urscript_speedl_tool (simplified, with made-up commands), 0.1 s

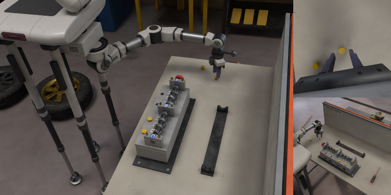R 286 1129 1378, -1 100 0, 18 0 -98, 44. Base. Camera 1997, -7 68 73, 99 11 0

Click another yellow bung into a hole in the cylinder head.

speedl(in_tool([0.001, 0.000, 0.060, 0.00, 0.00, 0.00]), a=5)
rq_move(152)
set_base([0.000, 0.000, 0.00])
